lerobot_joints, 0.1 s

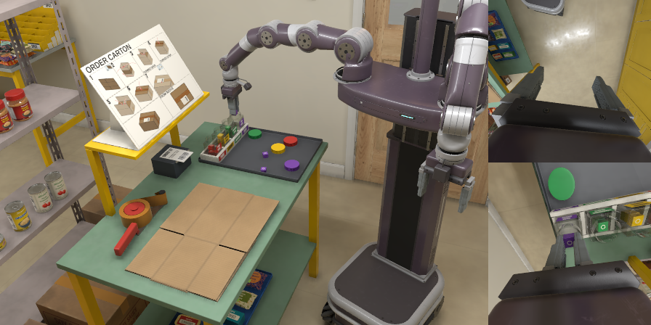R joints 82 86 -3 48 0 50 -11, 132 -732 119, 0 1 -100, 95 32 0, 20. L joints 19 15 32 100 0 34 -19, 399 302 304, 0 0 -100, 0 100 0, 94. Torso joints 873. Base. Camera 1380 639 1080, -57 -61 -56, -69 72 -8
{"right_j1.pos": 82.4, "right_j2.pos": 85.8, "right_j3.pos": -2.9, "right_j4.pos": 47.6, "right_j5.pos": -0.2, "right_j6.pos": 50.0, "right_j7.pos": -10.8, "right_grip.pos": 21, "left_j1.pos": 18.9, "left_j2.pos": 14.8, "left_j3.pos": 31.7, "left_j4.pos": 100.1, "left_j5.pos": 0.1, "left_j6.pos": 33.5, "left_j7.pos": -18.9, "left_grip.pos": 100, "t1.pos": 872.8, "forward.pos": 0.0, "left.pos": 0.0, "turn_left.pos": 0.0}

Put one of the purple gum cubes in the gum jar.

{"right_j1.pos": 82.4, "right_j2.pos": 85.7, "right_j3.pos": -2.8, "right_j4.pos": 47.7, "right_j5.pos": -0.2, "right_j6.pos": 49.9, "right_j7.pos": -10.8, "right_grip.pos": 0, "left_j1.pos": 18.8, "left_j2.pos": 14.8, "left_j3.pos": 31.7, "left_j4.pos": 100.1, "left_j5.pos": 0.1, "left_j6.pos": 33.5, "left_j7.pos": -18.9, "left_grip.pos": 100, "t1.pos": 872.8, "forward.pos": 0.0, "left.pos": 0.0, "turn_left.pos": 0.0}
